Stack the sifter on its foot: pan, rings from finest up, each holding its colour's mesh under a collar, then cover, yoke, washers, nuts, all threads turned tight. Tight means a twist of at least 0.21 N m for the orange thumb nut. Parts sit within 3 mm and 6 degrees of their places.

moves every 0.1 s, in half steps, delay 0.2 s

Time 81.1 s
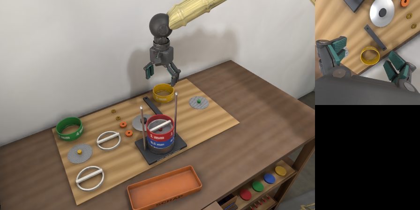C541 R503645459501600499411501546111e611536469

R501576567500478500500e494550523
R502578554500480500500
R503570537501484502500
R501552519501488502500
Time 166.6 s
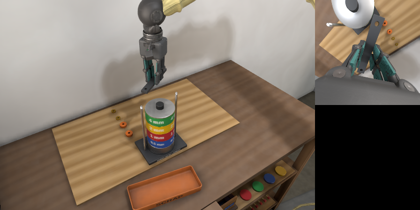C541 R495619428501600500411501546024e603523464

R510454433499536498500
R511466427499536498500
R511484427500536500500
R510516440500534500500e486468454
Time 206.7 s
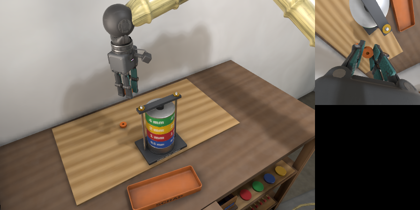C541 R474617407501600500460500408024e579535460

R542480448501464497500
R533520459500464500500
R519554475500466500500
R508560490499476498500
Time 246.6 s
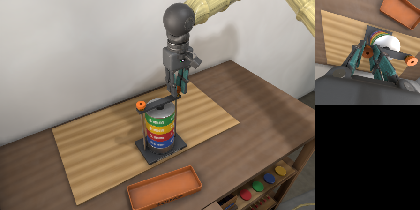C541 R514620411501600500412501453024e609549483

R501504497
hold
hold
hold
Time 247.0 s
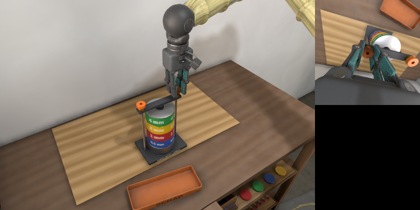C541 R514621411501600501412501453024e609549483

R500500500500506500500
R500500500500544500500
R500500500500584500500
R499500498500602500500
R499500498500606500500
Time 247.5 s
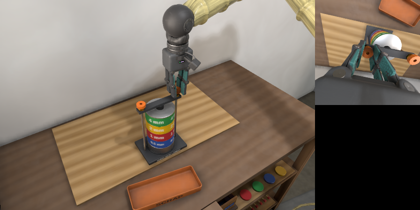C541 R514621411501600501406501465024e609548482

R499500498500606500500
R499500498501606502500
R500500500501606502500e505478489
R499500498500606500500
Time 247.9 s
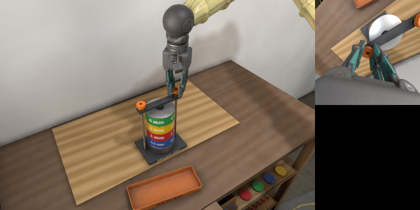C541 R514621411501600500409501541024e610542480

R499500498500606500500
R499500498501606502500
R499500498500606500500
R499498498500606500500
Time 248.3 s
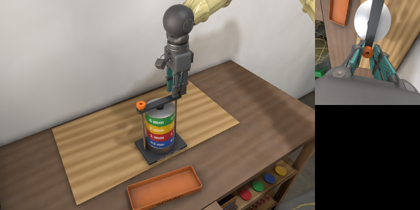C541 R514621411501600500466500594024e611537477

R499498498502606499500
R499498498502606499500
R499498498500606500500
R499498498500606500500
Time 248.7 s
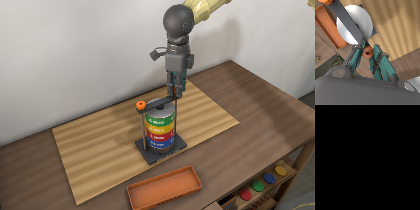C541 R514621411501600500544499590024e611528472

R500498500502606499500e500454461
R499498498500606500500
R499498498500606500500
R499498498502606499500
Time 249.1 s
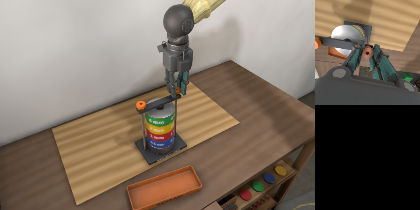C541 R514621411501600500595499531024e612518464

R499498498502606499500
R498498501500600500500
R498498501500578500500
R498498501502554499500
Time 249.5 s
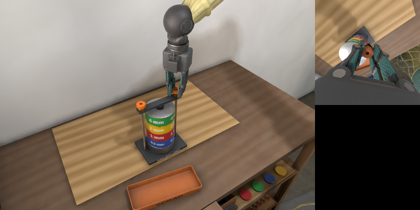C541 R514621411501600500588499453024e612506452

R498498501500542500500
R497498499500540500500
R499498498502540499500e489458433
R497498499500526500500e490460432
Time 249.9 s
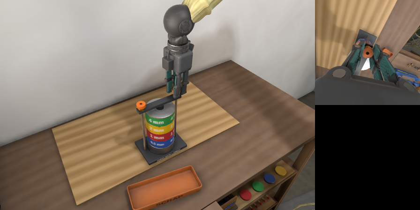C541 R514621411501600500557500418024e611499442

hold
hold
R498498501500500500500
hold
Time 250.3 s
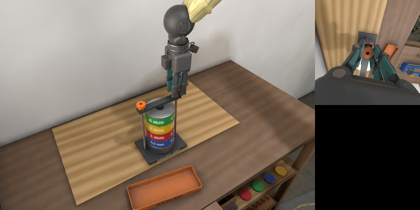C541 R514621411501600500539500408024e609493432

R497498499500498500514
hold
R500498500
hold
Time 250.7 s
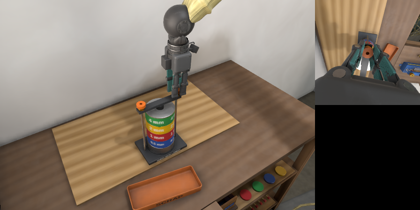C541 R514621411501600500539500408028e609492431

R501498497502496499500
R501500497502462499500
R499500498500418500500
R501502502500396500500
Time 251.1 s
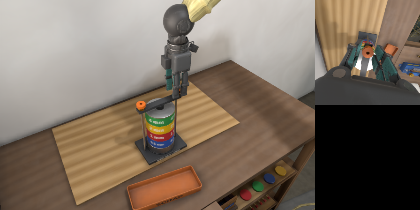C541 R514621411501600500540500409039e609492431

R502502503500390500500
R501500497500390500500
R501500497500390500500
R500500500499390498500
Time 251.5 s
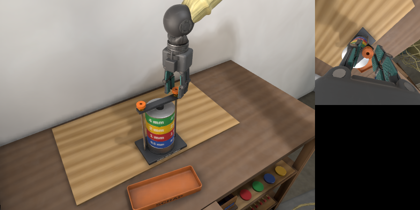C541 R514621411501600501590500457039e611503447

R500500500499388498500
R499500498500388500500
R501500497500390500500
R502500499500390500500
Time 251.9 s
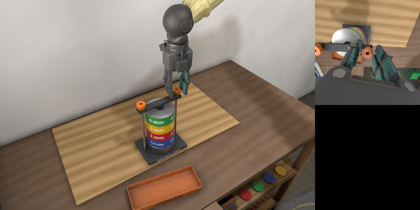C541 R514621411501600500592499538039e612516462

R502500499500390500500
R500500500500392500500
R499500498500392500500
R501500497500394500500
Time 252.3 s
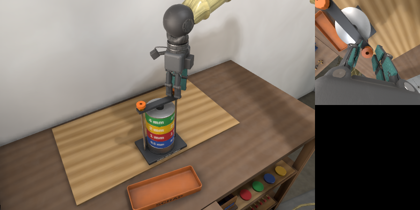C541 R514621411501600500534499594039e612527471

R501500497500394500500
R500500500500394500500
R500502500500396500500
R499500498500396500500
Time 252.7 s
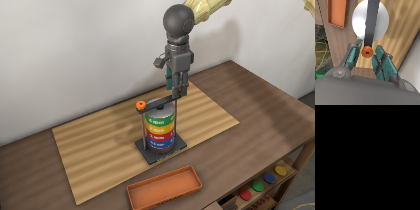C541 R514621411501600501455500589039e611536476

R501500497500394500500
R501500497500394500500
R502500499500394500500
R502500499500394500500
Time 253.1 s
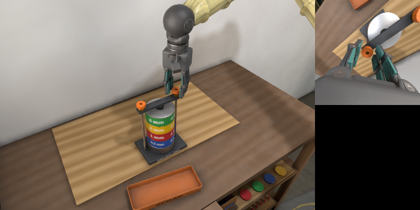C541 R514621411501600501405500531039e610542480

R499500498500394500500
R499500498502394499500
R500500500502396499500
R502498499500396500500
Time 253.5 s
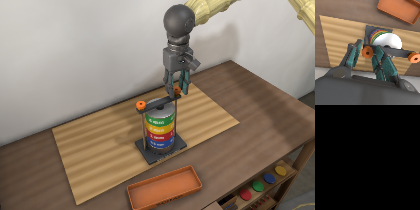C541 R514621411501600500412501453039e609548482

R502500499500394500500
R499500498500394500500
R499500498500394500500
R499498498500400500500
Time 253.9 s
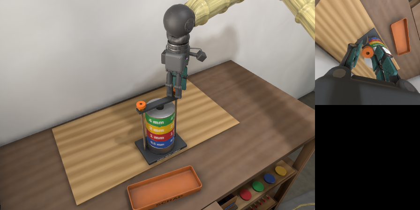C541 R514621411501600501472501404039e608552484

R502500499500434500500
hold
R501500497500496500500
hold
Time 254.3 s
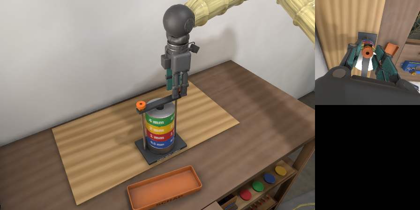C541 R514621411501600500538500408039e608555485

hold
R500498500500500500476
hold
hold
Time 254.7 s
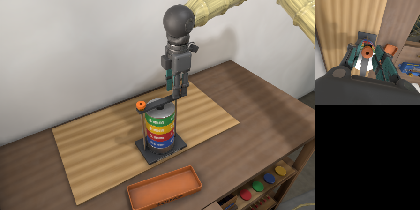C541 R514621411501600500540500408039e608555485

R499500498
R499500498500506500500e499506503
R499500498500540500500
R499500498500580500500
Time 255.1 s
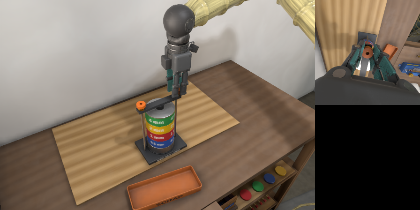C541 R514621411501600500540500408025e608555485

R499500498500602500500
R499500498500606500500
R499500498500606500500
R500500500500606500500
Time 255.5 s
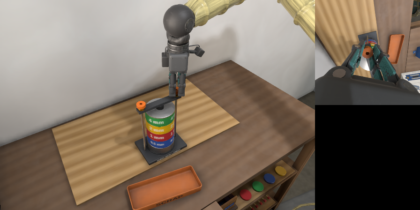C541 R514621411501600500491500400025e608554484

R500500500500606500500
R500500500500606500500
R500500500500606500500
R500500500500606500500e502482492
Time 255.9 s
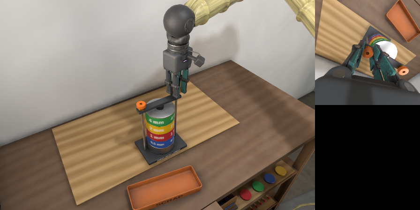C541 R514621411501600500422501437025e609549483

R500498500500606500500
R500498500500604500500
R500498500500604500500
R500498500500606500500
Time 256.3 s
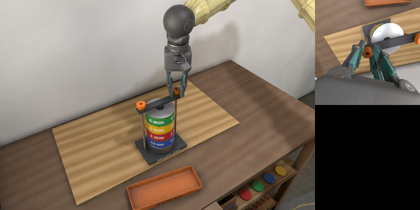C541 R514621411501600500401501512025e610544481

R500498500500606500500
R500498500500606500500
R500498500500606500500
R500498500500606500500
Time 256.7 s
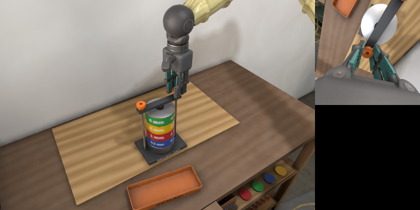C541 R514621411501600500439500579025e610538477

R500498500500606500500
R500498500500604500500
R500498500500604500500e504462473
R500498500500606500500
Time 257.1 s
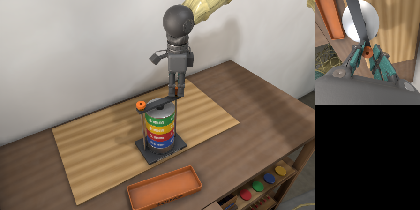C541 R514621411501600500514499599025e611529472

R500498500500606500500
R499498498500606500500
R499498498500606500500
R499498498500606500500
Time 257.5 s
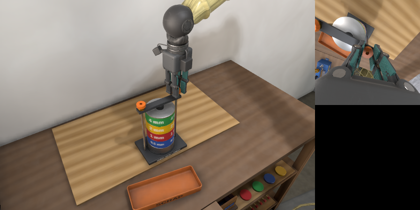C541 R514621411501600500580499560025e612520466

R499498498500604500500
R499496498500606500500
R499496498502606499500e496444433
R499496498502602499500
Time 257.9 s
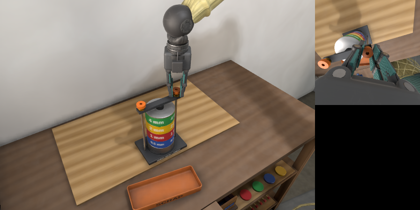C541 R514621411501600500599499484025e612509455

R497496499502582499500
R497496499502560499500
R497496499501548502500
R497496499501544502500e489458426
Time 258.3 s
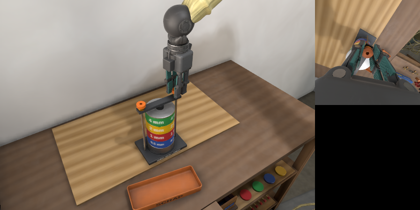C541 R514621411501600500563499422025e610498441

R497496499501538502500e484452405
R497496499503520501500
R497496499
hold
